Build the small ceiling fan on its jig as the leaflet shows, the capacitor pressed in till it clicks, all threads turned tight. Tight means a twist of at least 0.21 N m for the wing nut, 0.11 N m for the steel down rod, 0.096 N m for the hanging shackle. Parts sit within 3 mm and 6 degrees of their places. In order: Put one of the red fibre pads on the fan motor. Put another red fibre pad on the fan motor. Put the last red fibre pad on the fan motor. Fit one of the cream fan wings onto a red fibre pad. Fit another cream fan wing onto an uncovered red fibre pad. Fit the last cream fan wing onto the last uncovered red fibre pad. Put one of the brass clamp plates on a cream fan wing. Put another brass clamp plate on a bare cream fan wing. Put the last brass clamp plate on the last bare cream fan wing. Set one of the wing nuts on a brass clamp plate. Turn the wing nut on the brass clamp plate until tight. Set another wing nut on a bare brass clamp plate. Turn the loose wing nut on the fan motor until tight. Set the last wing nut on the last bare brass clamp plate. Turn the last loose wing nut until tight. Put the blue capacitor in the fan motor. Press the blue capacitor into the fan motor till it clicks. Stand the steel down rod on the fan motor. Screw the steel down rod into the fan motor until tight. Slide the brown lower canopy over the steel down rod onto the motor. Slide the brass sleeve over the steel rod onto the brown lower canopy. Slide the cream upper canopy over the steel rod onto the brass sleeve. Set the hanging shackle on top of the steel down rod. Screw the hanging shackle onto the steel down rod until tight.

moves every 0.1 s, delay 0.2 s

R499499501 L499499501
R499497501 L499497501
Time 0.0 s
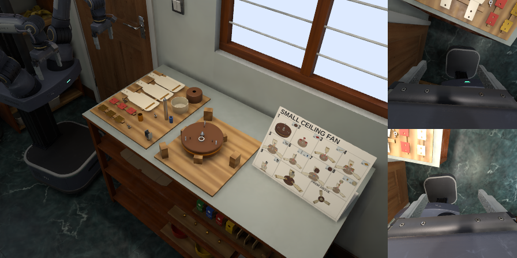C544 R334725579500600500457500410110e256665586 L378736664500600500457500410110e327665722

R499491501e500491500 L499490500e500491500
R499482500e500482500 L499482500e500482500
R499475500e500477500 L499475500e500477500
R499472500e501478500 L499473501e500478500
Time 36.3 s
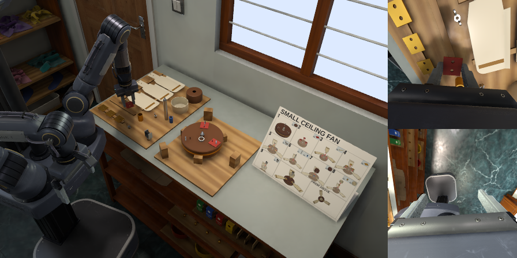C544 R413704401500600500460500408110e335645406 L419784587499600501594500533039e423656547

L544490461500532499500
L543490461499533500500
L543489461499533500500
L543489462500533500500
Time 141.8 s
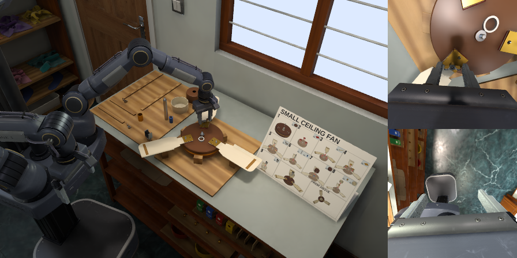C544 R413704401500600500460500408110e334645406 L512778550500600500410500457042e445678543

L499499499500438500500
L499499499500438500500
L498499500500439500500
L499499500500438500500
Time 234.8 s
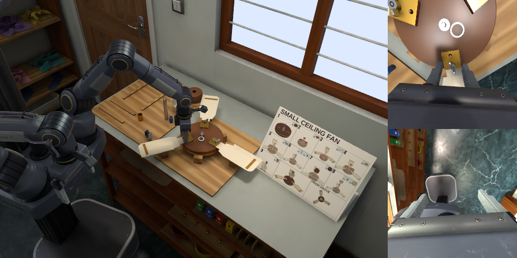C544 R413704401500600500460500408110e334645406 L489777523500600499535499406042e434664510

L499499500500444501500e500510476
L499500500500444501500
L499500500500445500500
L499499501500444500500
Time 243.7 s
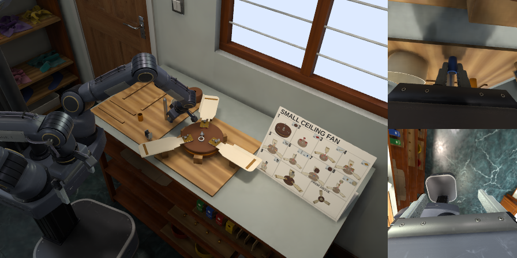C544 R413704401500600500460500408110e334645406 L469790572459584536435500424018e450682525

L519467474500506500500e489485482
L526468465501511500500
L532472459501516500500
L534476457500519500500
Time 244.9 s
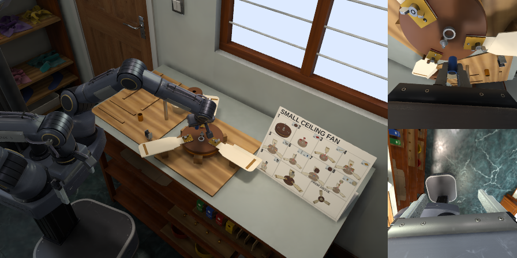C544 R413704401500600500460500408110e334645406 L505767526487583554403500477018e444679503

L502519498
L500513499
L499506500
hold
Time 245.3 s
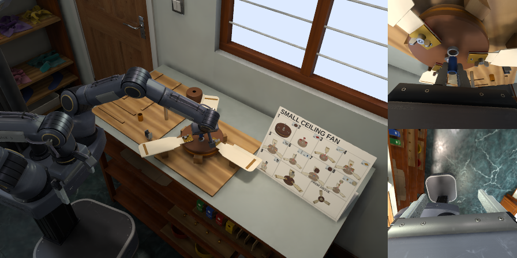C544 R413704401500600500460500408110e334645406 L506774524488583554402500479018e446684501

L499499501
L499499500500501500500
Le499501496
hold
hold
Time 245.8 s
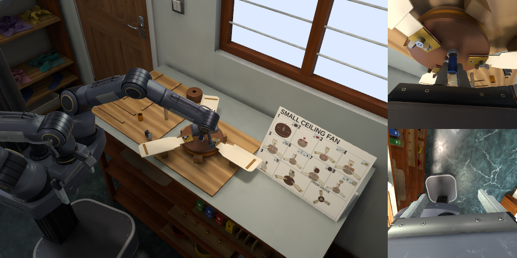C544 R413704401500600500460500408110e334645406 L506774524488583554402500480018e446684500

L499500501
L500502501
L500504501499500499500
L500505501
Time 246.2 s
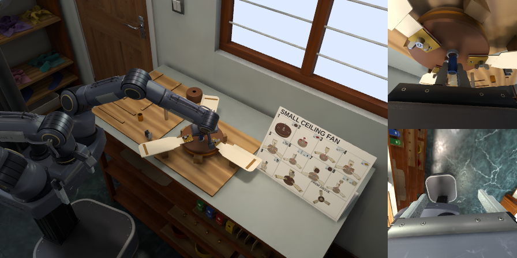C544 R413704401500600500460500408110e334645406 L506774524488583554402500480018e446685500

L499505501
L499505500
L499505500
L499504500
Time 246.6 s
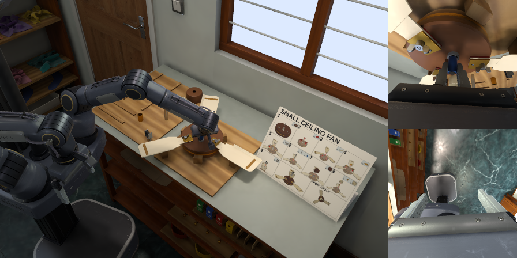C544 R413704401500600500460500408110e334645406 L507777524489584553402500480018e447685500

hold
L499499501
hold
hold
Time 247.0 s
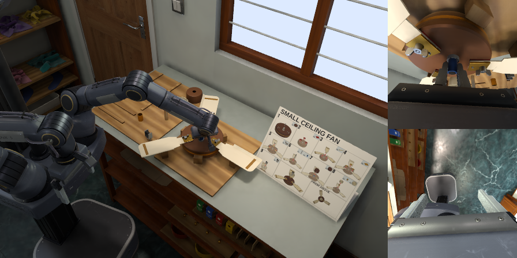C544 R413704401500600500460500408110e334645406 L507778524489584553402500480018e447686500

hold
hold
hold
L499499500500500500512
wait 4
L499500500498500499500
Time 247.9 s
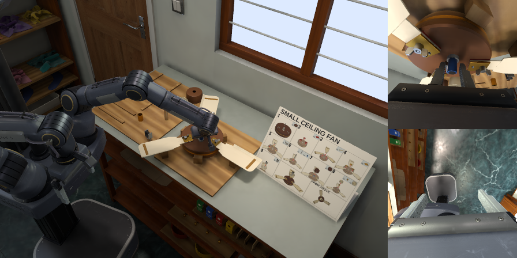C544 R413704401500600500460500408110e334645406 L507778524489584553402500480030e447686500

L499500500496500499500
L499500500492500498500
L499500500489500498500
L500500500485500497500
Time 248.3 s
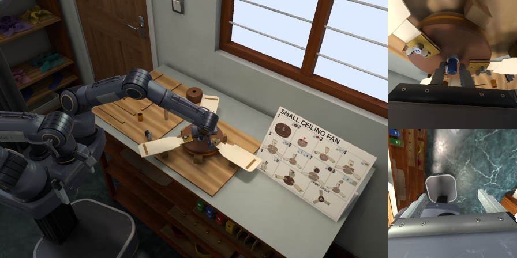C544 R413704401500600500460500408110e334645406 L506778524490587548402500480030e447684502

L500501499483500497500
L499501499482500496500
L499500498482500496500
L499499499484500496500
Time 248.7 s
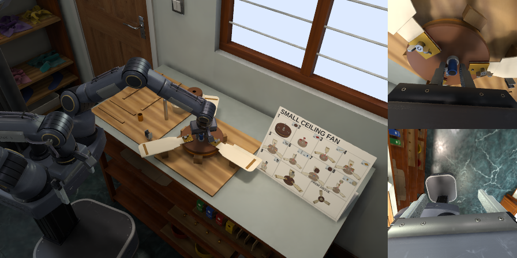C544 R413704401500600500460500408110e334645406 L507778524494596527402500479030e446677513

L500499499486500497500
L499500499489500498500
L499500499491500499500
L499500500493500499500
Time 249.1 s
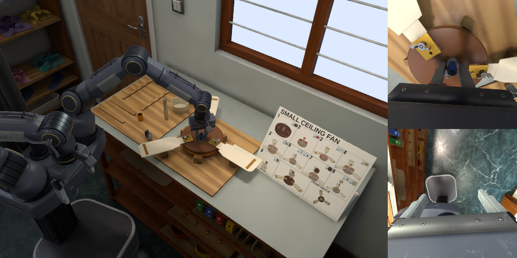C544 R413704401500600500460500408110e334645406 L507778523499600507402500479030e444673523

L499499500496500499500
L499499500498500499500
hold
hold
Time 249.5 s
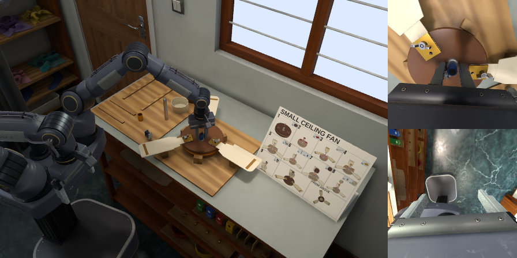C544 R413704401500600500460500408110e334645406 L507779523500600500402500479030e444673527

L499500500500500500470
hold
hold
hold
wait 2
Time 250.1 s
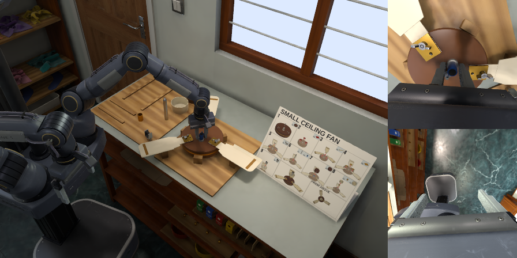C544 R413704401500600500460500408110e334645406 L507779523500600500402500479019e444673527

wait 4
L498501500
L498504500
L498506500
L498508500
L498509500
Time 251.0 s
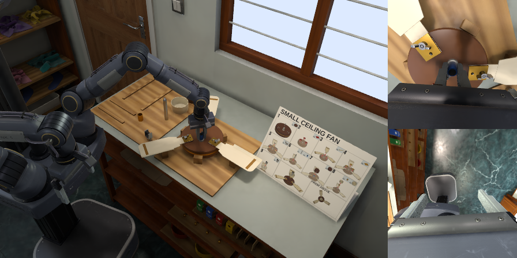C544 R413704401500600500460500408110e334645406 L507779523501600500402501479018e444673527

hold
hold
hold
L499506500
L499503500
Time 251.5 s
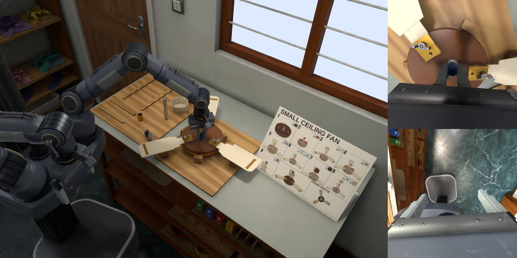C544 R413704401500600500460500408110e335645406 L507779523500600500402500479018e444673527

L499500500
L499498500
L499497500
hold
hold
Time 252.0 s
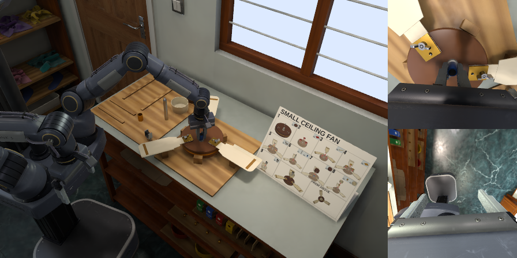C544 R413704401500600500460500408110e335645406 L507779523500600500402500479018e444673527

hold
hold
L499495500
hold
hold
L499499500
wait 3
L499499500500500500518
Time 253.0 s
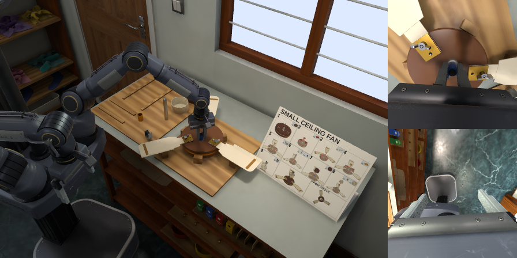C544 R413704401500600500460500408110e334645406 L507779523500600500402500479018e444673527

hold
hold
hold
hold
hold
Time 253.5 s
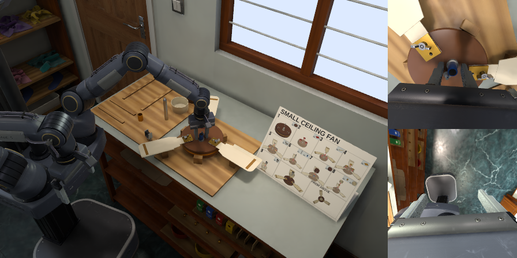C544 R413704401500600500460500408110e334645406 L507779523500600500402500479036e444673527

L498496500
L498488501
L497481506500498500500
L494479518500495500500
L490481531500489500500
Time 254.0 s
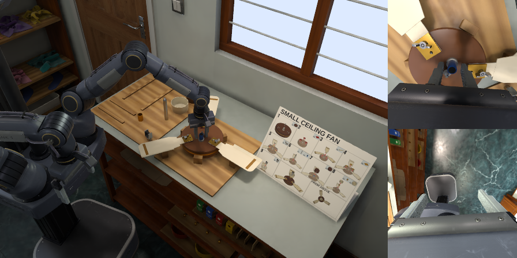C544 R413704401500600500460500408110e334645406 L507775524500600500402500478036e442671528

L486484544500481500500
L482487549500473500500
L479489548500469500500
L477489544500468500500
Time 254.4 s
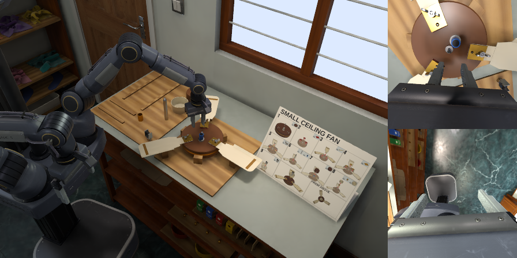C544 R413704401500600500460500408110e334645406 L501768540500600500411500455036e437665535

L475490540500468500500
L473490536500468500500
L470490533500468500500
L467490531500468500500
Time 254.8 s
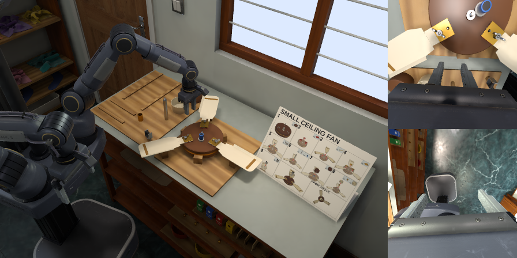C544 R413704401500600500460500408110e335645406 L490764559500600500446500416036e430659540

L464490531501469501500
L462490529501471501500e480487504
L462491524500475500500e479488504
L465492520500479500500
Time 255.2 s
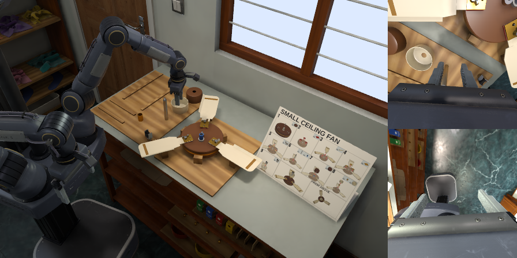C544 R413704401500600500460500408110e335645406 L477761570500600500483500402036e421654543

L469494517500484500500
L477497512500491500500
L484501508500496500500
L491503504
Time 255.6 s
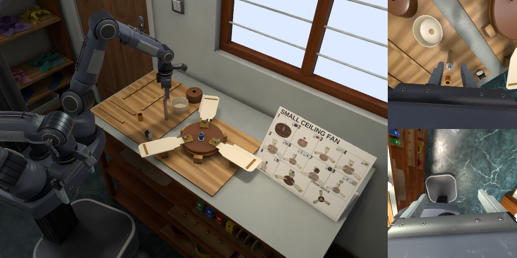C544 R413704401500600500460500408110e335645406 L464759578500600500507500400036e413650546

hold
hold
hold
hold
